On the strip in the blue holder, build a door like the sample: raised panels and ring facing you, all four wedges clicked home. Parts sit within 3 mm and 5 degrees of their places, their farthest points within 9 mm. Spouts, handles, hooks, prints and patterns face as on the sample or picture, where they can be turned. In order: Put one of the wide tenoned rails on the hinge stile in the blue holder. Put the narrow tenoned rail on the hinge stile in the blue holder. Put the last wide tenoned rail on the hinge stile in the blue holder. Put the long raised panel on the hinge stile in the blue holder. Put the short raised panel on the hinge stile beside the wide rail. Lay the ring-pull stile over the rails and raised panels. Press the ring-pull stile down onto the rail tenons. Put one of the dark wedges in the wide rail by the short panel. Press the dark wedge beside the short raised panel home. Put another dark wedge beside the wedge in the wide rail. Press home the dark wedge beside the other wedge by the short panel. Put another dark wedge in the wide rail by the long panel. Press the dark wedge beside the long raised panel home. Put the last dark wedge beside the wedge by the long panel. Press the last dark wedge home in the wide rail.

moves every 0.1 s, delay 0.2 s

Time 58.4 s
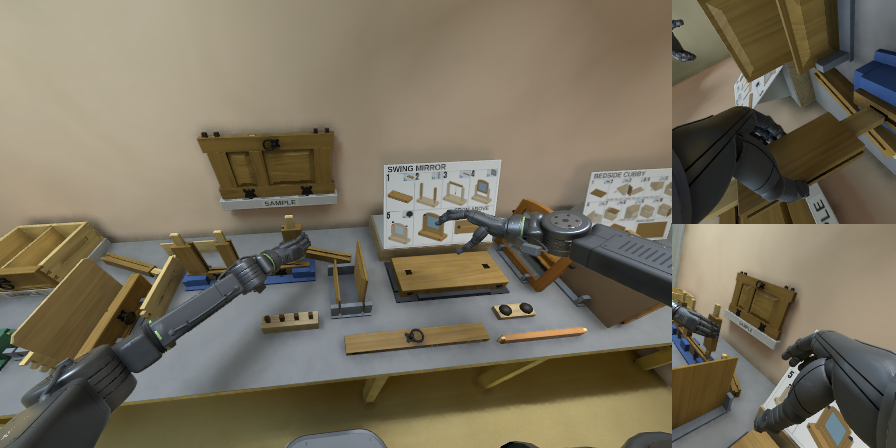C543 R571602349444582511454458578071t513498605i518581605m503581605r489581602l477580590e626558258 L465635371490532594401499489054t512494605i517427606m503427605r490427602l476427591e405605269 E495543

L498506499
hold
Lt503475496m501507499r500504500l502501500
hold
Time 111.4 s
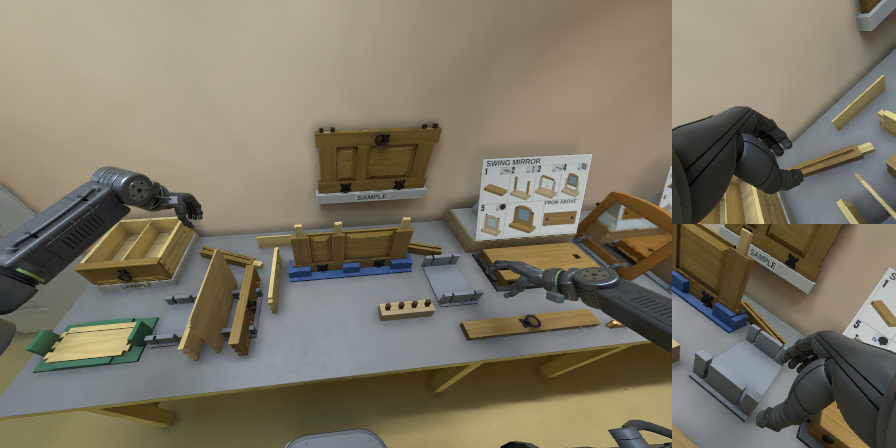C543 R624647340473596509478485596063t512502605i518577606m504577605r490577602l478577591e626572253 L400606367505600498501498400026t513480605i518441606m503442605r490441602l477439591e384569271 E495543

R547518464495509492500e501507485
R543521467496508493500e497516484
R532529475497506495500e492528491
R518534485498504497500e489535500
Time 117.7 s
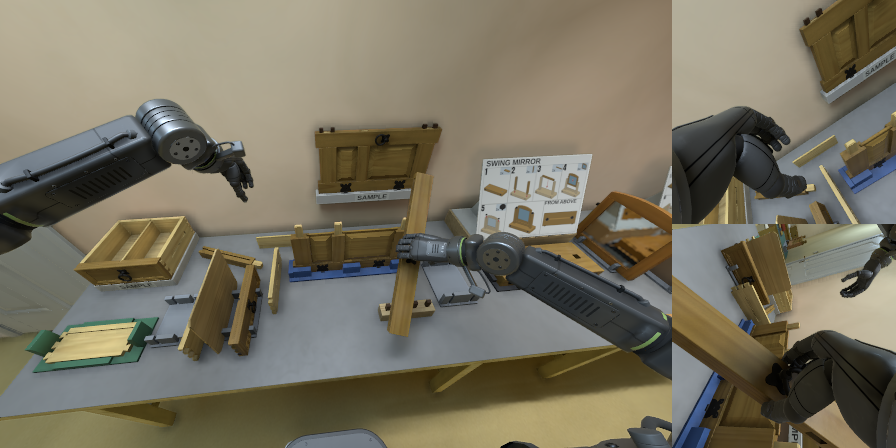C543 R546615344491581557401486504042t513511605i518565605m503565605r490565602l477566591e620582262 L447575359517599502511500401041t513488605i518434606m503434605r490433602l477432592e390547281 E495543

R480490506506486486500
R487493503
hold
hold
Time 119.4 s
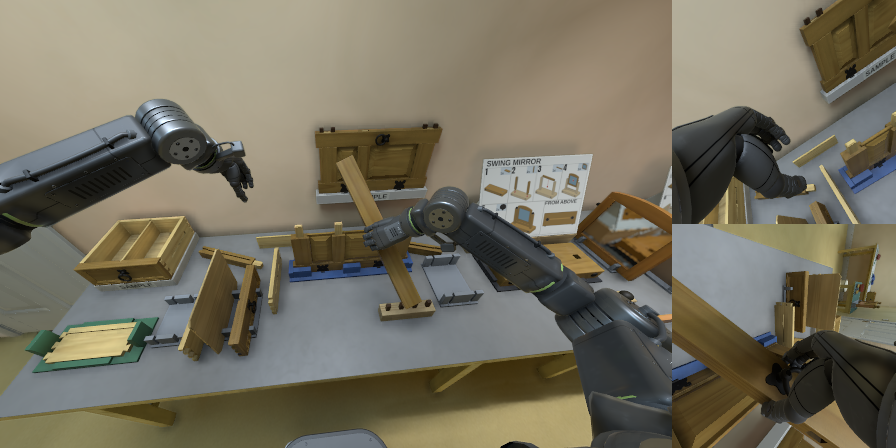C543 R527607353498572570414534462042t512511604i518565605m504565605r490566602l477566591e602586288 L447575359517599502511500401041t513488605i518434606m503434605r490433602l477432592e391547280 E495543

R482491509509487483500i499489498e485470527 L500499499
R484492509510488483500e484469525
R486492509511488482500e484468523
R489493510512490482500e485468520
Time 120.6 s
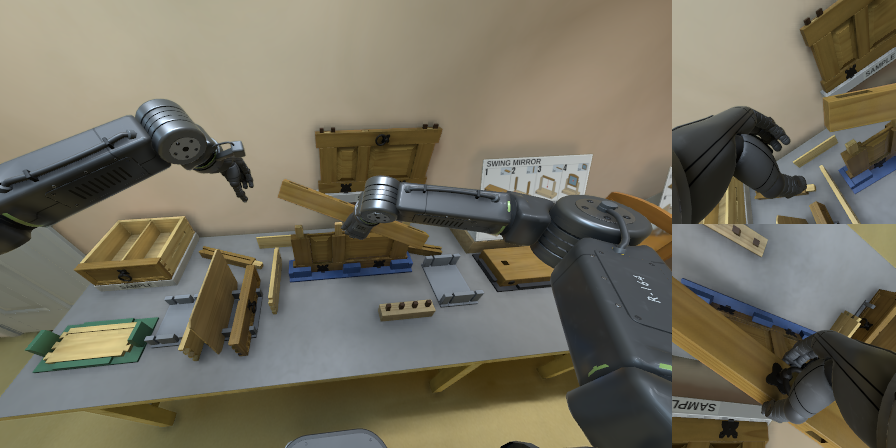C543 R517602365506537593467588467042t512511604i517565605m504565605r490566602l477567591e589559307 L447575359517599502511500401041t513488605i518434606m503434605r490433602l477432592e391547280 E495543

R500497511516495483500m500493499e482482508 L504499500
R500498511516495483500t499521496i500490498e481482508 L521502506e514493513
R500500512515495484500e482488507 L541506514e528490525
R500509519511497489500 L557509521e540494534
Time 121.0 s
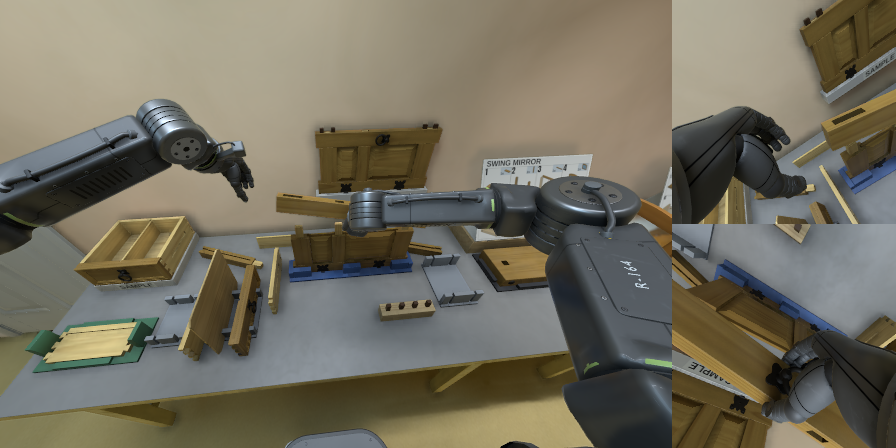C543 R517600370505515599490598485042t512511605i517565606m504565605r490566602l477567591e582551310 L449576360517599502511500401041t513488605i518434606m503434605r490433602l477432592e392546281 E495543

R500518525 L563511524e548498537
R500517521t500523495i500489499 L565512524e552501535
Rt500524495 L564512524501500499500e556503533
L563512523e558505529
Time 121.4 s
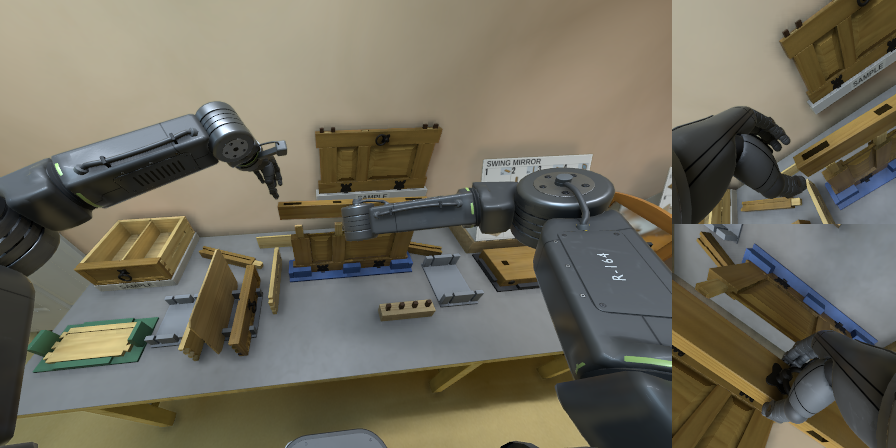C543 R516604377504505600500600495042t512511604i518565605m504565605r490566602l477567591e576552312 L468579368517599501511499401041t513488605i518434606m503434605r490433602l477432592e407544293 E495543

Ri500488498 L561513521
Rt500523495 L553520516
L543526510501500500500
L527521505
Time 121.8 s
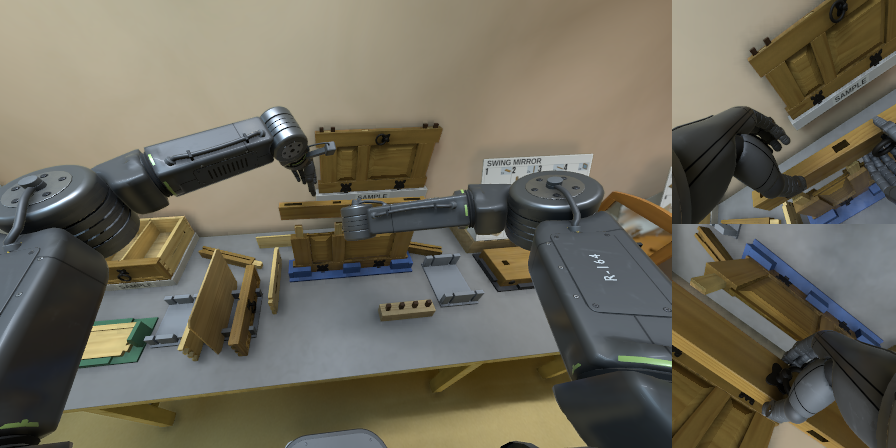C543 R516605378504505600500600495042t512512604i518566606m504565605r490566602l477567591e576552312 L487583375517598501511499401041t513488605i518434606m503434605r490433602l477432592e421544300 E495543

L513512501
hold
hold
hold
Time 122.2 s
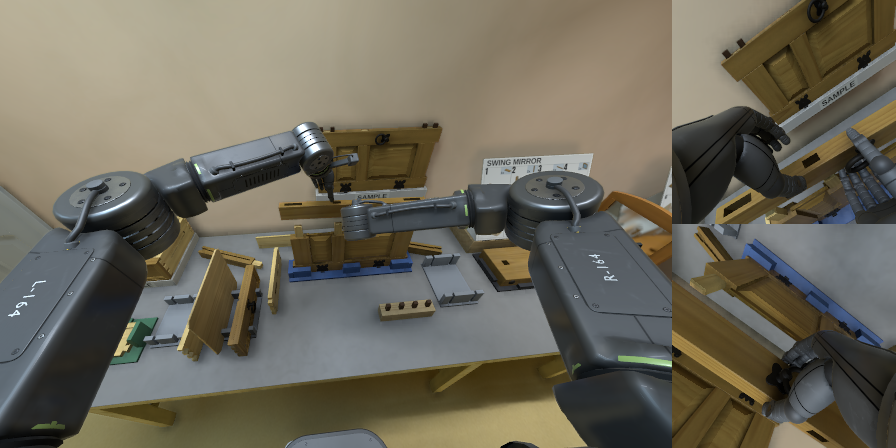C543 R516605378504505600500600495042t512511604i518565606m504565605r490566602l477567591e576552312 L496589377517598502511500401041t513488605i518434606m503434605r490433602l477432592e432548304 E495543

Rt501522495i499489498l499498500
R500501499500499500500 L500507499
R501505499501499500500 L502520499
R502509499502498500500 L503530499
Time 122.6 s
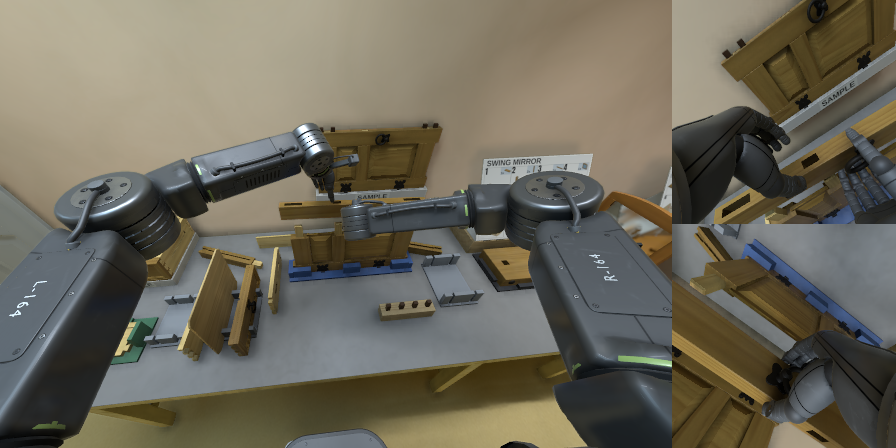C543 R516605378503505600500600495042t512512604i517566605m503565605r490566602l476567591e576552312 L496590377517598502511500401041t513488605i518434606m503434605r490433602l477432592e432549304 E495543

R502511499 L504532499
R502509499 L505530499t500495500i500504500m501504500r500505500l500504500e508514502
R501505498501499500500 L505528499t500492499i500505499m501502500
L504524498t500498500i500503500r500501500l500502500
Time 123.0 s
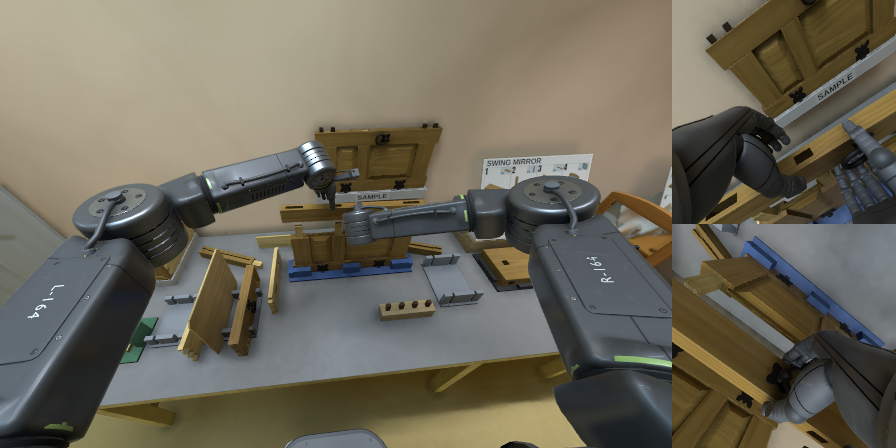C543 R516608378502504600500600496042t512512604i517566605m503565605r490566602l476567591e576554312 L497599378517598502511500401041t513488605i518434606m503434605r490433602l477432592e433553304 E495543

Rl500497501 L502517498t500495500i500506500m500505500r500504500l500506500
L501510498t500491500m500511500r500509500l500506500
Lt500491500i500506500m500511500r500511500
Rl500499500 Lt500496500i500506500m500505500r500505500l500505500
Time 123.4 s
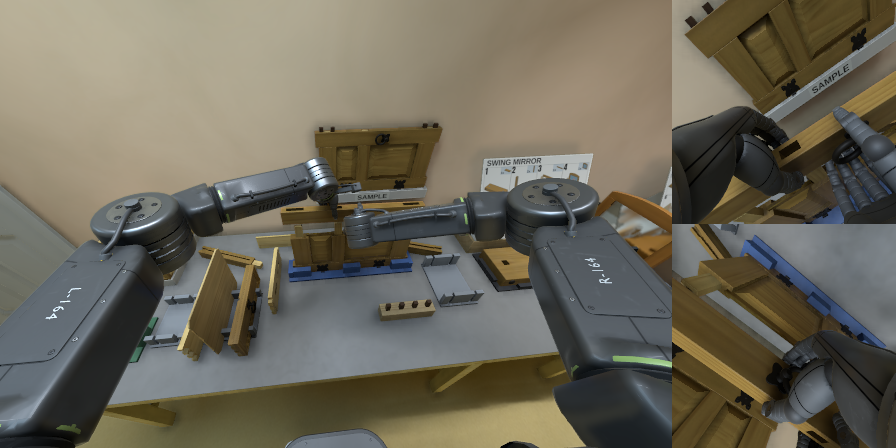C543 R517609378501503600500600497042t512512604i517566605m503565605r490566602l476567592e577555312 L498607378517598502511500401026t513480604i518441606m504441605r490440602l477439592e434557305 E495543

Lt500496499i500503499m500500499r500501500l500507500
R500498499 Lt501484495i500507498m500502499r500501500
Lt503474490i499511496m500505498r500503499
Lt503473489i499513496m500507498
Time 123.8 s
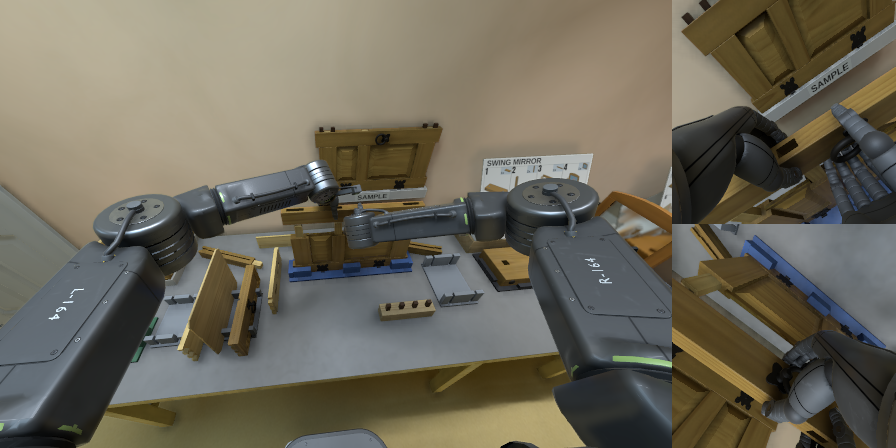C543 R517609378501503600500600497042t512512604i517566605m503565605r490566602l477567592e577555312 L499608378517598502511500401021t513478605i518445605m504444605r490444602l477445592e434558305 E495543

Lt503473489i499514495m500508497r500504499
hold
R500502498 L500503499500501499500
R501505498500501499500 L500506499t502474490i500513496m500507498
R501507498 L500508499t502475490
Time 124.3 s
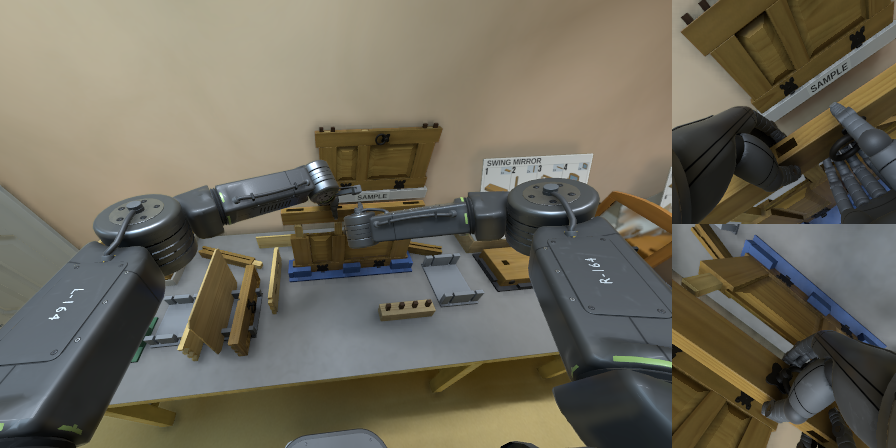C543 R517609378501503600500600497042t512512604i517566605m503565605r490566602l477567592e577555312 L499608378517598502510500401018t513476604i517446605m503445605r489445602l477445592e434558305 E495543

R500506499 L500507499t502476491i500512496m500506498
R500505498 L500506499t502477492
R499505498 L500505499t502479492i499511497m500505498
R499505498 L500506499t501480493i499510497
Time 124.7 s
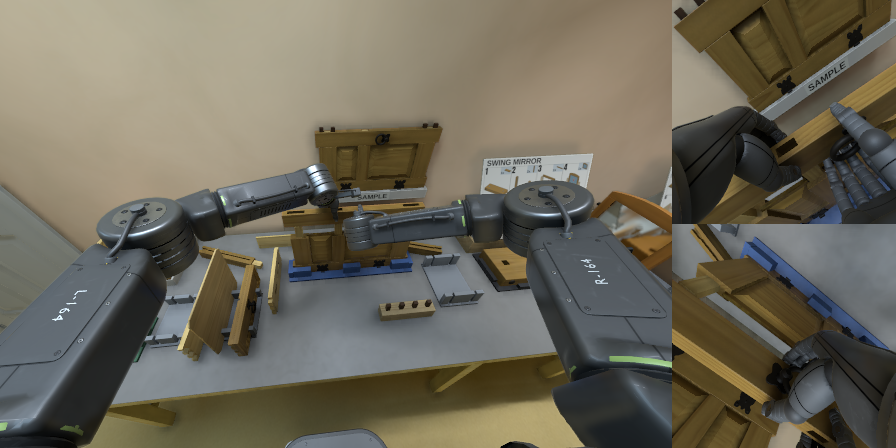C543 R517612378502503600501600497042t512512604i517566605m503565605r490566602l477567592e576556312 L499610378518598501509500400018t513476604i518446605m503445605r489445602l477446592e435559304 E495543

R499504498 L499507499r500503499
L499506498t501481493i500509497
hold
Lt501479493
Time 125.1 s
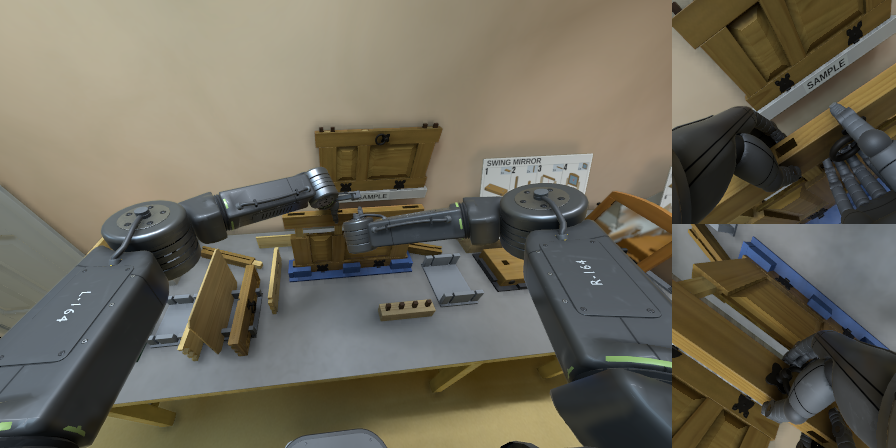C543 R517613379502503600501600497042t512511604i517566605m503565605r490566602l477567592e576557312 L499612378518598502509500400018t513476604i517446605m503445605r489445602l477446592e435560305 E495543

R500501500 Lt502475491i500511497
Lt502473489i500512496m501506498
Lt502472489i499513496
R500500499t500523495i501489498r500497500l501499500 L500504499r501503499
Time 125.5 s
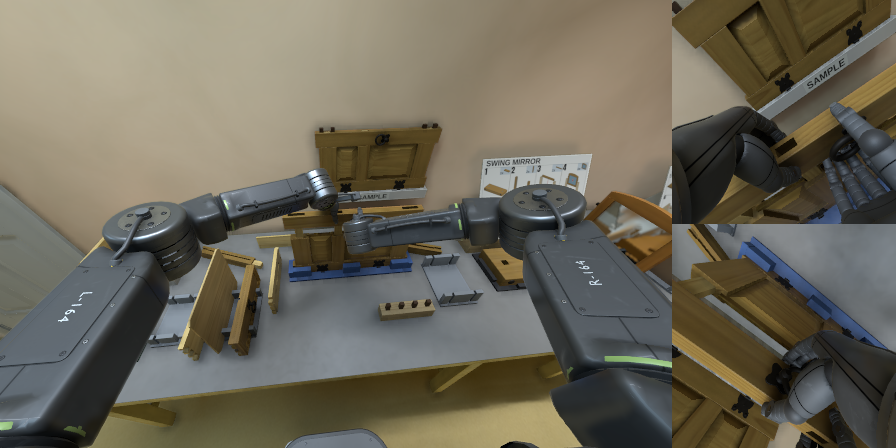C543 R517614379502503600501600497042t512511604i517565605m503565605r490566602l476567592e576558313 L499613378518598502509500400018t513476604i518446605m503446605r489446602l477446592e435561305 E495543

R501502499 L501507499
R501504499t500512498i500494499m500496499r500499500 L501508499t502474490i500512496
R500503499t499500500i499500500m500499500r500500499l499500500 L500508499
Rt500499500i499501500m500501500r500501500l499501500 Lt502475491m500505499r500502500
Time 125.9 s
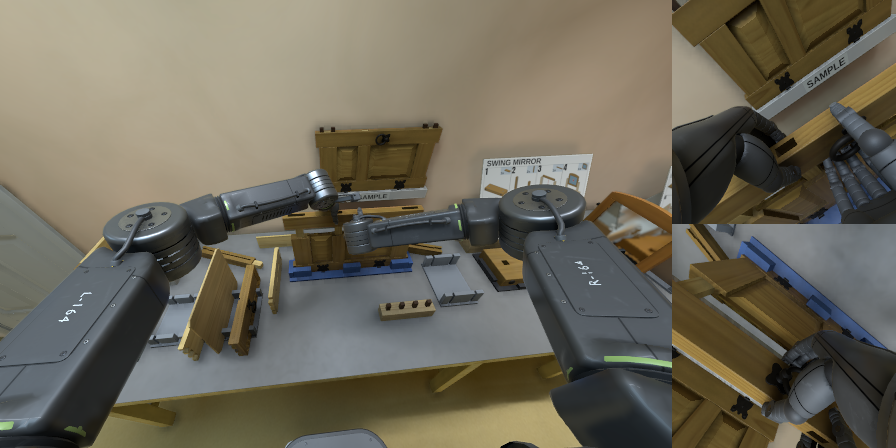C543 R517614379502503600501600497042t512511604i518565605m503565605r489566602l477567592e576558313 L499613378518598502509500400018t513476604i517446605m504446605r490446602l477446592e435561305 E495543

Ri500502500m500503500r500502500l499503500 Lt501476491i500511497
Rt499500500i500503500m500503500r500503500l500503500
Rt500499500i500504500m500504500r500504500l500504500 Lr500503499
Rt500494500i500508500m500508500r500509500l500508499 L499507499t501477492m500505498
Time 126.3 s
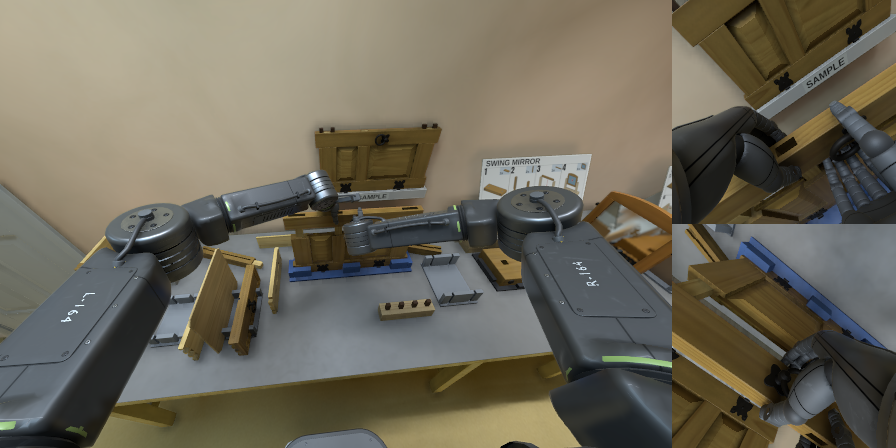C543 R517615379502503600501600497047t513507604i517567605m503566605r489567602l476568592e575559313 L499613379518598502509500400018t513476604i518446605m504446605r490445602l477446592e435561306 E495543

Rt500491500i500510500m500511500r500510500l500510498
Rt500493500
Rt500497500r500504500
hold
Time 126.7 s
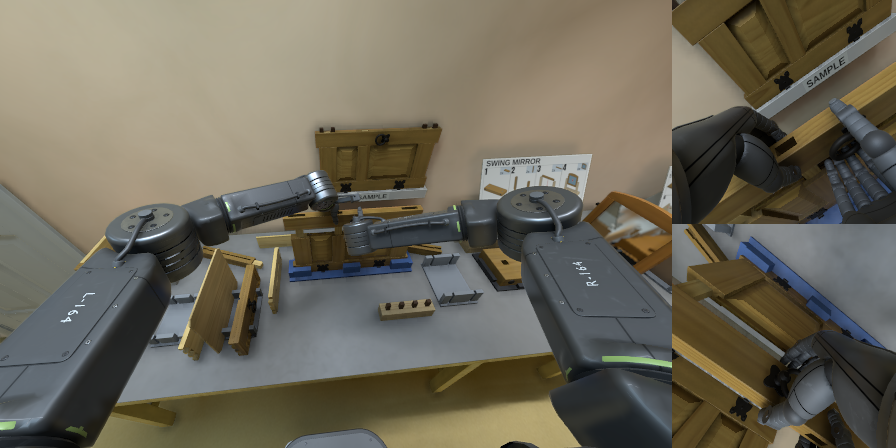C543 R517615379502503600501600497063t512501604i517576605m503576605r489577602l476578590e575559313 L499614379519598502509500400018t513476604i518446605m504445605r490446602l477446592e435562305 E495543

Rt500501500
Rl500499500
hold
Rl501499501
hold
R500500496
R501500490l500501500
R502499480
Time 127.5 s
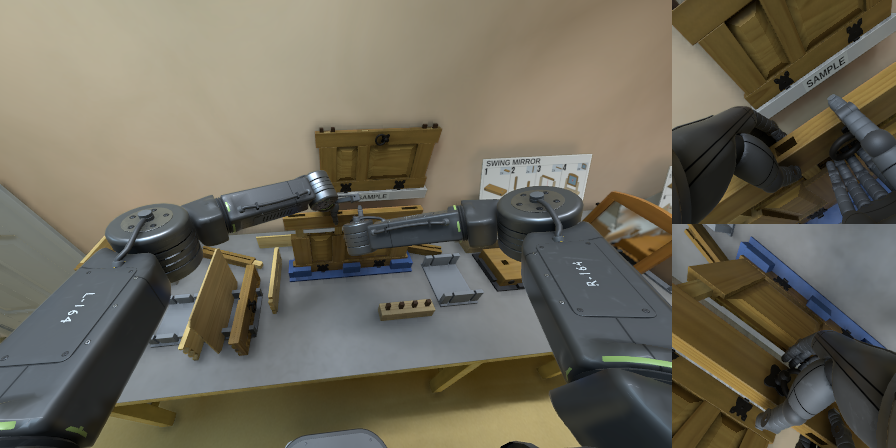C543 R517615379502503600501600497066t512500604i517578605m503578605r489579602l477579590e576559313 L499614379518598502509500400018t513476604i518446605m504445605r490446602l477446592e435562305 E495543

R503498471
R504496465499501501500 L500506499
R507494463497503504500 L500507499
R509491469495507509500e515494494 L500509499
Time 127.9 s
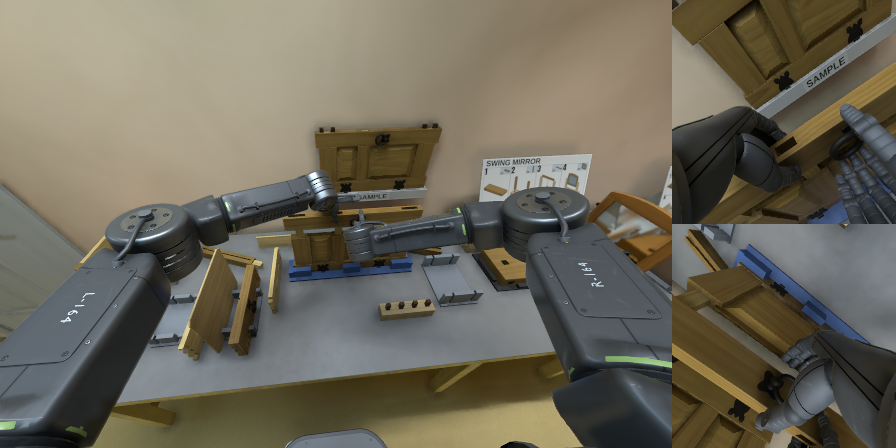C543 R518615373502503600501600497066t512500604i517578605m503578605r489579602l477580590e578558312 L499614379519598502509500400018t513476604i518446605m504445605r490446602l477446592e435562305 E495543

R511490480493510513500 L500510499
R512489490492512516500 L500511499
R512489496491513517500 L500511499
R512489497491514518500 L499509499
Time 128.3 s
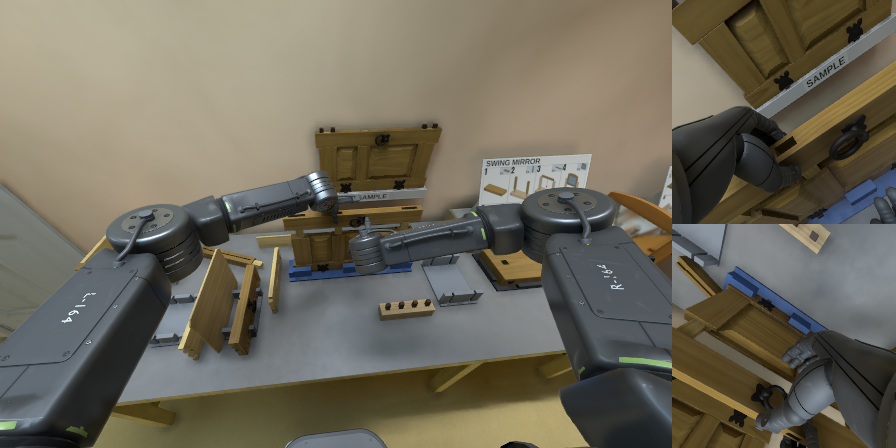C543 R521612363507508599492599492066t512500604i517578605m503579605r489579602l477579590e583557310 L499614379518598502509500400018t513476604i518446605m504446605r490446602l477446592e435562306 E495543

R512488497491514518500 L498509499
R512488497491514518500 L498510499
R512488497491513517500 L498510499
R512488497491513517500 L498510499
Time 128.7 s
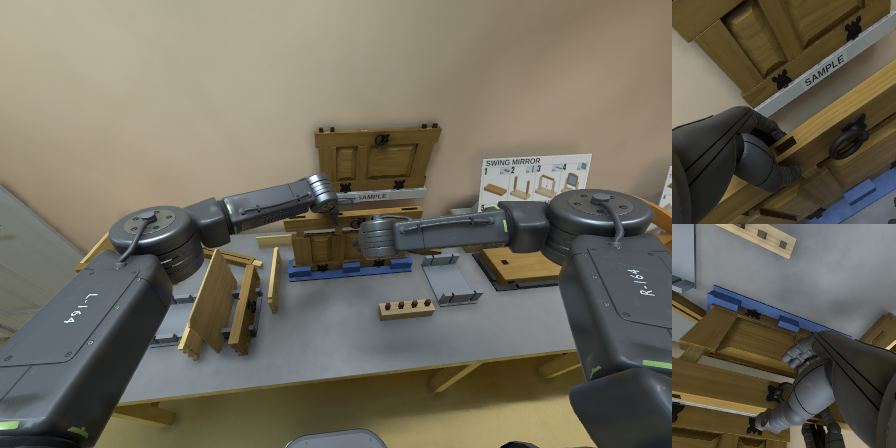C543 R526609361521524595467593484066t512500604i517578605m503579605r489579602l477579590e591556306 L499616379519598502509500400018t513476604i519446605m504445605r490446602l477446592e436563305 E495543

R513489497491513518500 L498510499
R513489498491513518500 L498511499
R513488498491513518500 L498511499
R513488498491514517500 L498511499
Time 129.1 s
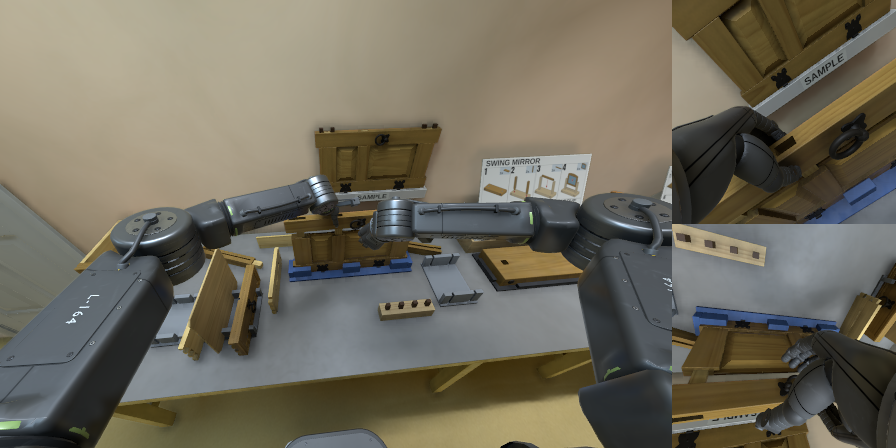C543 R531605360529539588446582481066t512500604i517578605m503579605r489579602l477579590e597555302 L499617379519598502509500400018t513476604i519446605m504445605r490446602l477446592e436563305 E495543

R513488498491514517500 L498511499t500477491i498512496l500502499
R513489498491514518500 L498511499
R513489498491513518500 L498511499
R513489498491513518500 L498511499499499500500t500475490i500513496
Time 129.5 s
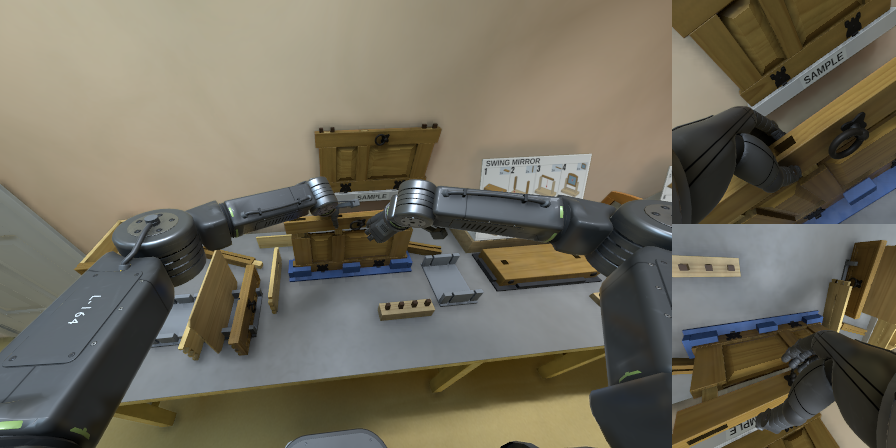C543 R536602359532555577428567483066t512500604i517578605m503579605r489579602l477579590e603554297 L499618379519598502509500400018t513476604i518446605m504446605r490446602l477446591e436564305 E495543

R514489498491513517500 L498511499t500474490m500506499
R514490498491513517500 L498512499t503473490i500514495m500507498l500501500
R514491498491513517500e514499485 L498512499
R514493498491513518500e514499484 L498513499499500500500
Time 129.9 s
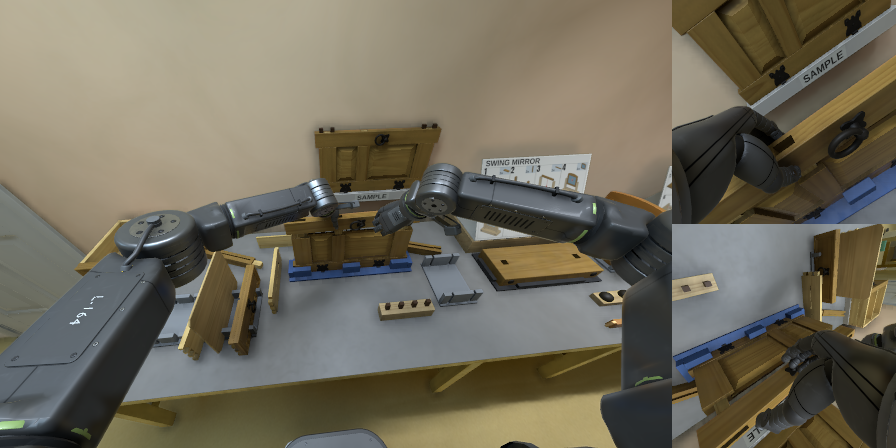C543 R540599358530569566413548489066t512500604i517578605m503579605r489579602l477579590e608554292 L499619379519598502509500400018t513476604i518446605m503445605r490446602l477446591e436565306 E495543

R514495498491514518500e514499484 L498512499
R514497498491514518500 L498513498t502474490i499513496m500506498l500501500
R515498498491513518500 L498512499
R514500498491513518500 L498512499
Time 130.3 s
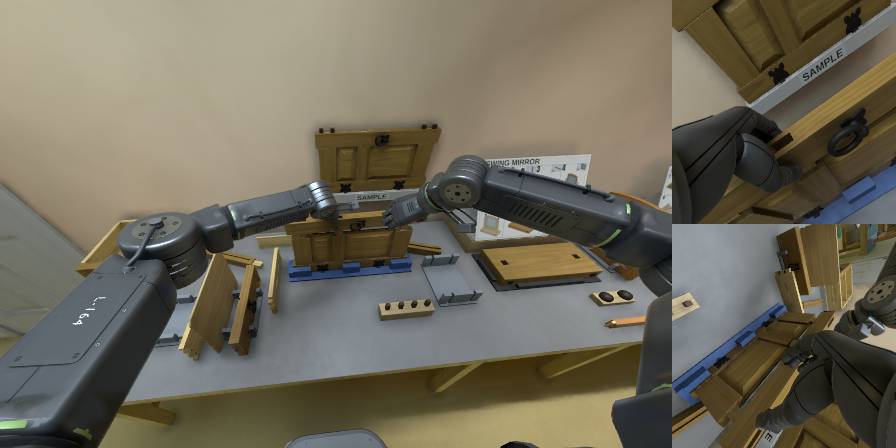C543 R545597356524581553404528500066t512500604i517578605m503579605r489579602l477579590e613555287 L499620379519598502509500400017t514476604i518446605m503446605r490446602l477446591e436566305 E495543

R515501498491513518500 L498511499
R515503498491513517500 L498511498
R515503498491513517500 L498512499
R515503498491513517500 L498512499
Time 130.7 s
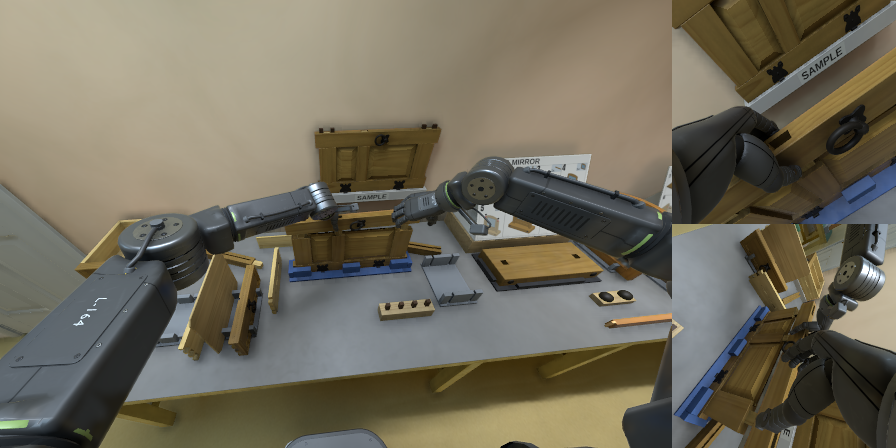C543 R550597355513590541401508513066t512500604i517578605m503579605r489579602l477579590e617556281 L499621379519598502509500400018t514476604i518446605m503446605r490446602l477446591e436566305 E495543

R515503498491514518500 L499512499
R515504497491514518500 L499512499
R515504498491513518500 L499512499
R515504498491513518500 L498512499
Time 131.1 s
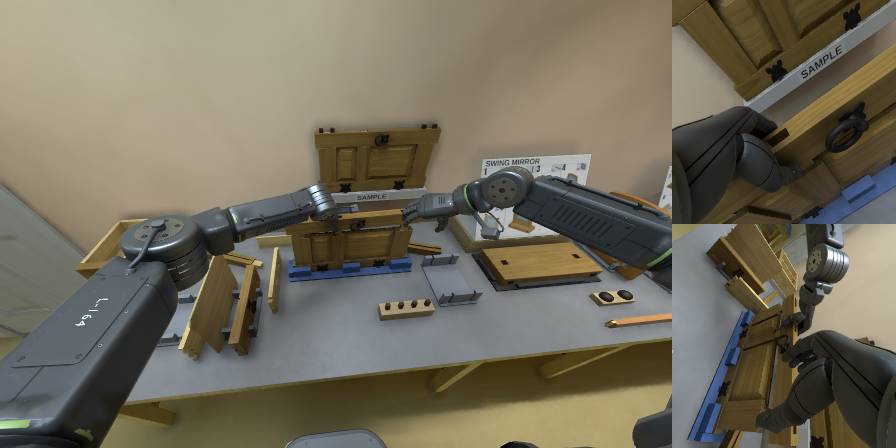C543 R555599354499595530405490529066t512500604i517578605m503579605r489579602l477579590e620557275 L499622379519598502509500400018t514476604i517446605m503446605r490446602l477446591e436567305 E495543

R515504498491513518500 L498512499
R515504497490513517500 L498512499
R515503497491513517500 L499506499t501478491i500513495m501505498e502500500
R515503495491513518500 L499501497t501488496i500508497m500501500l501503500
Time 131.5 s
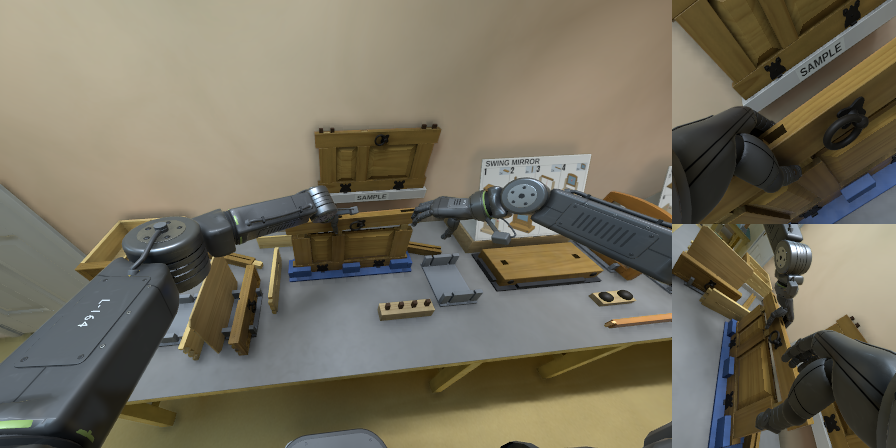C543 R560600353482596521415474545066t512500604i517578605m503579605r489579602l477579590e623558269 L498626379518598501509499400008t514470603i517449604m503450603r490447601l477445592e437568305 E495543

R515503495491514518500 L499502497500499499500t500496499i500503499m500498501r500499501
R516504495491514518500 L499503499i499504499
R515505496491513517500 L499504500t500495499
R515505496491513517500 L499505499i500503500r500501500
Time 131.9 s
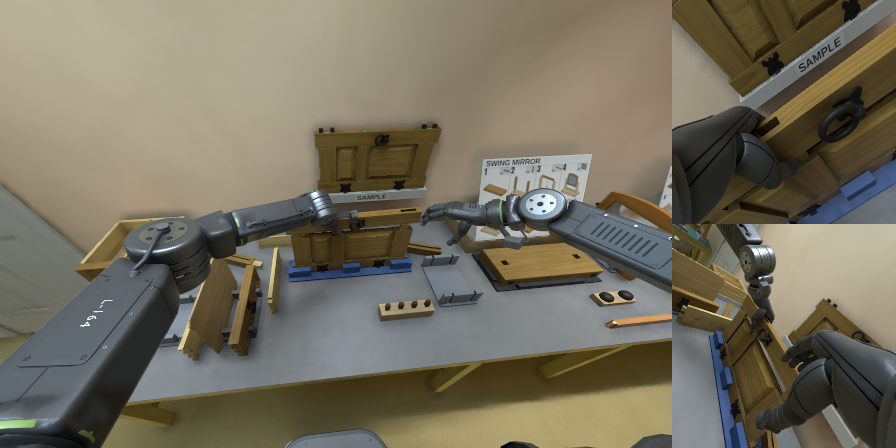C543 R565601351465592514430464561066t512500604i517578605m503579605r489579602l477579590e625559264 L499627378518598501509499400007t514470603i518450604m503451603r490448602l477446592e437568305 E495543

R515505496491513518500 Lt500493498l500502500
R512504496492511515500 L499505498
R507502498 Lt500494498i500503499r500501500
Lt500496499l500502499
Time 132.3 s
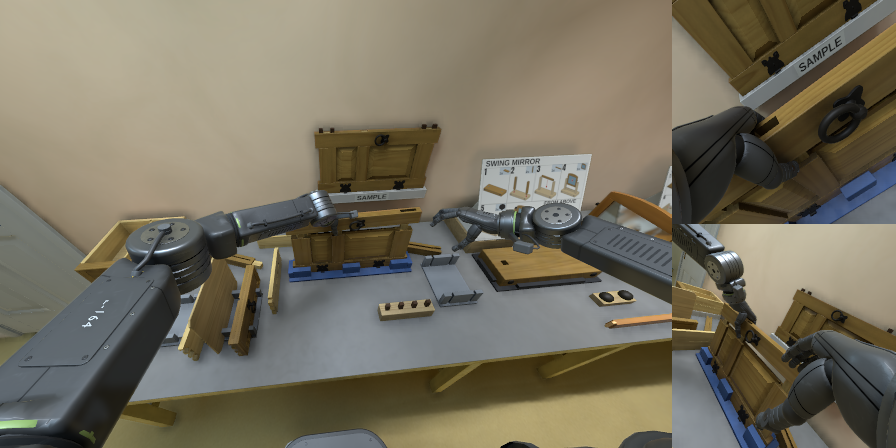C543 R570603350448585511449458575066t512500604i517578605m503579605r489579602l477579590e626559260 L498627379518598501509499400008t513470603i518450605m503450604r490448602l477447592e437568305 E495543

R500500500 Li500502499
Lm500500501
Li500501500
Lr500501500
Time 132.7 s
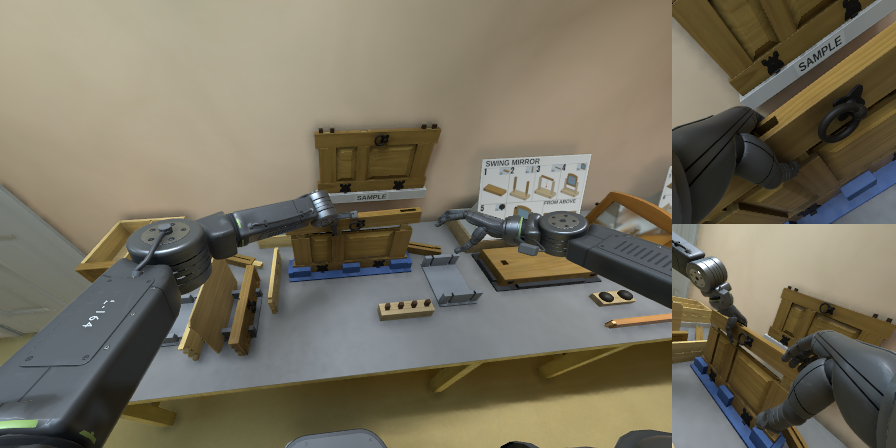C543 R571603350444582511454458578066t512500604i517578605m503579605r489579602l477579590e626559259 L498627379518598501510500400008t513471603i518450605m503450605r490449602l477448591e437568305 E495543

L499502498500500500500t501497500l501500500
L498500498500500501500t500498500
L497500498500500502500t500499500i500501500m500499500
L497500498500500502500t499500500i500499500l500499500
Lt500501500
L498501497t499500500m500499500
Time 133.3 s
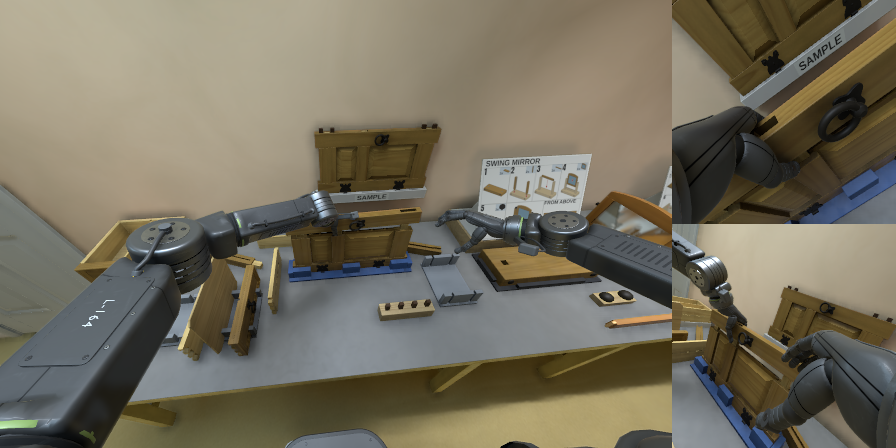C543 R571603350444582511454458578066t512500604i517578605m503579605r489579602l477579590e626559259 L498627378516599501509500400009t514472604i518450605m503449605r490450602l477447591e437568304 E495543

L499503497l500499500
L499505497t499500500r500498500
L499508497
L499510498
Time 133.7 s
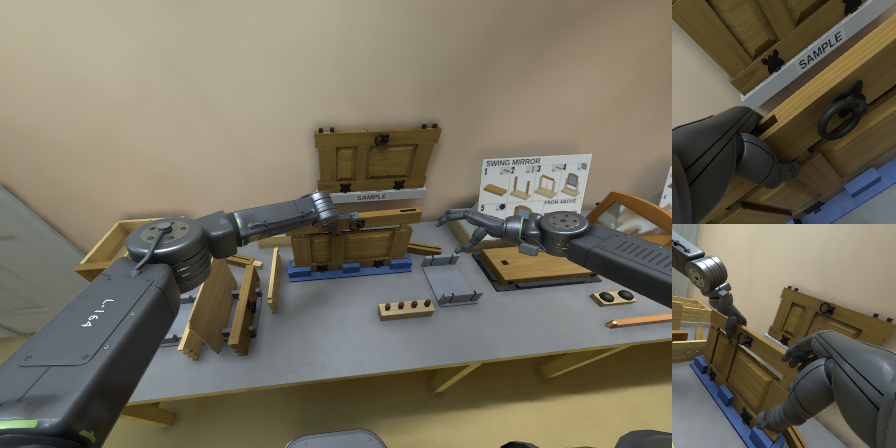C543 R571603350444582511454458578066t512500604i517578605m503579605r489579602l477579590e626559259 L498627378514599501509500400011t513472604i518449605m503448605r490450602l477446591e437568304 E495543

L499513499500500499500t500499500l500499500
L499515499t500498500i500501500m500500501
L500518499t500497499
L500520499i500502500m500500501
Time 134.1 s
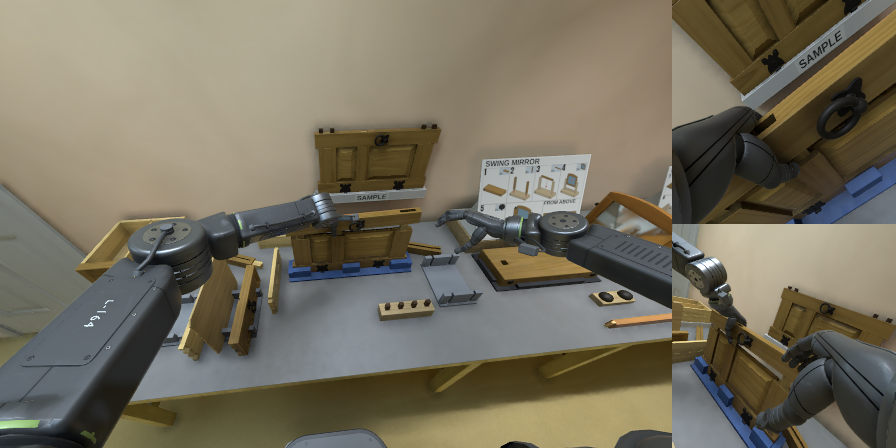C543 R571603350444582511454458578066t512500604i517578605m503579605r489579602l477579590e626559260 L498628379514599503509501400010t513472604i518449605m504449603r490448602l477445591e438569305 E495543

Li500501500
hold
Lt500495499i500502499
L500520498t500494499m500500502
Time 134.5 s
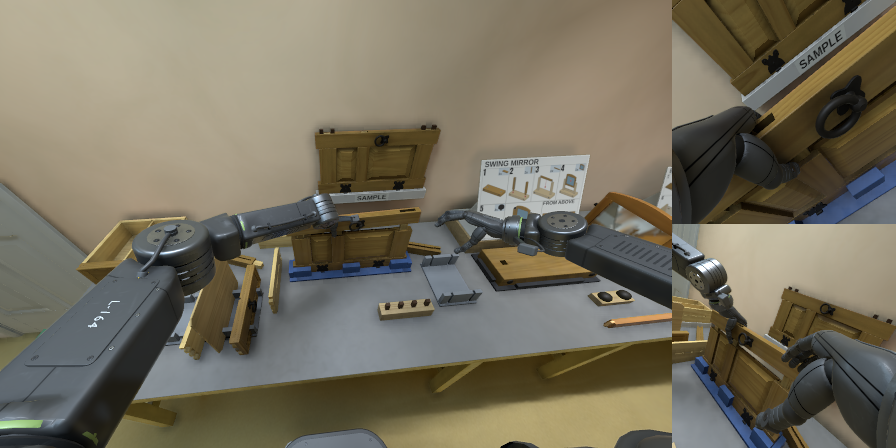C543 R571603351444582511454458578066t512500604i517578605m503579605r489579602l477579590e626559261 L498628380513599503509502400010t513472604i518450605m504450603r490448602l476445591e439569306 E495543

Lt500493498i500503499r500501500
hold
L500518499498500498500
L499516499498500499500
L499513499499500499500
L499510498499500500500
L499507498499500500500
